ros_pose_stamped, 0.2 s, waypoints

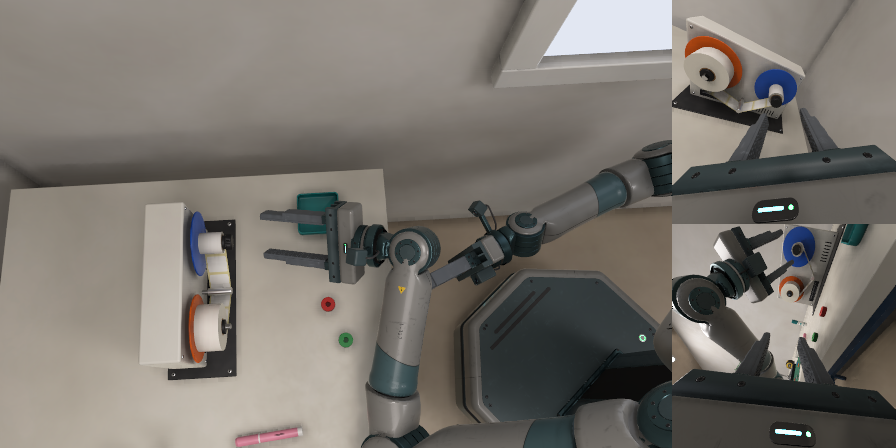R 428 288 83, 27 95 15, 10 12 -99, 52. L 665 409 153, 77 54 -35, 63 -53 57, 60. Camera 394 497 1096, 21 -19 -96, -69 -73 -1
right_pose: {position: {x: 0.4281, y: 0.2877, z: 0.0827}, orientation: {x: -0.650, y: 0.071, z: -0.127, w: 0.746}}
right_gripper: {position: 0.0517}
left_pose: {position: {x: 0.6647, y: 0.4089, z: 0.1526}, orientation: {x: 0.663, y: 0.483, z: 0.572, w: 0.012}}
left_gripper: {position: 0.0600}

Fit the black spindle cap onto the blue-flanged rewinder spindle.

right_pose: {position: {x: 0.4281, y: 0.2878, z: 0.0826}, orientation: {x: -0.650, y: 0.071, z: -0.127, w: 0.746}}
left_pose: {position: {x: 0.6561, y: 0.3982, z: 0.1592}, orientation: {x: 0.662, y: 0.484, z: 0.572, w: 0.011}}
